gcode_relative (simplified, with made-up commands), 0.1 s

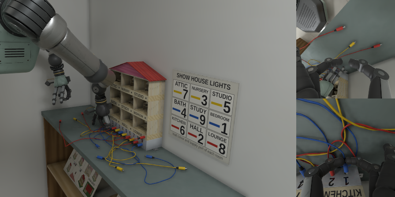R 532 141 14, 15 2 -99, 4 100 3, 1, tips 0 -12 129, 23 90 138, 0 7 131, -23 94 136. L 428 386 129, 17 -20 -97, 76 66 -1, 12, tips 0 16 129, 23 -102 129, 0 -14 131, -23 -103 129. Base. Camera -169 -1054 542, 62 74 -25, 77 -63 4

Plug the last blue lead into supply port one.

T1 G91 G1 X-6.3 Y2.9 Z12.0 A0.0 B-0.2 C0.7 S0.5
T2 G91 G1 X0.0 Y0.0 Z0.0 A0.0 B0.0 C0.0 S12.2
